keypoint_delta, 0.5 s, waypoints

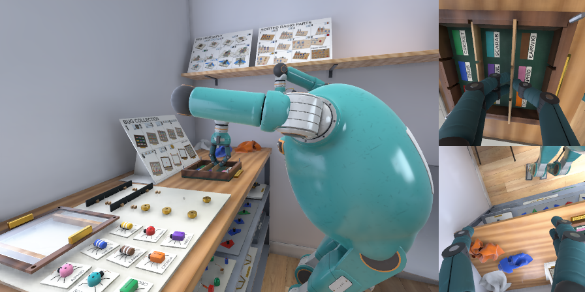R 323 54 1184, 0 100 0, -52 0 -86, 126, tips 0 -75 146, 12 74 147, -12 74 147. L -8 252 960, -9 99 5, 94 10 -34, 0, tips 0 8 145, 12 -8 146, -12 -8 146. Base. Camera 299, -1 17 98, 100 3 0

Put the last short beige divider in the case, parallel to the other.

R500500500 L501512501503501497494500500t500487494i500509496m500509496 B500500500
